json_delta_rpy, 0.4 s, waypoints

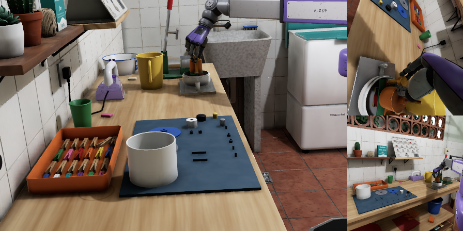R 356 -665 143, 5 -28 -96, 91 41 -8, 20, tips 15 29 122, 24 65 123, 6 64 123, -8 31 77, -18 32 69. Base. Camera 1371 894 513, -47 -82 -32, -86 51 -6

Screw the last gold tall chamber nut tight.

{"arm": {"position": {"x": 0.0, "y": -0.4, "z": -0.5}, "rotation": {"roll": 0.3, "pitch": -0.1, "yaw": -18.6}, "grip": 0.03, "thumb": {"thumb_x": 1.3, "thumb_y": 15.0, "thumb_z": -4.6}, "index": {"index_x": -1.7, "index_y": -8.8, "index_z": -1.1}, "middle": {"middle_x": 0.0, "middle_y": -6.8, "middle_z": -2.5}, "ring": {"ring_x": -0.1, "ring_y": -0.8, "ring_z": -2.9}, "little": {"little_x": 0.9, "little_y": -0.7, "little_z": -2.8}}}
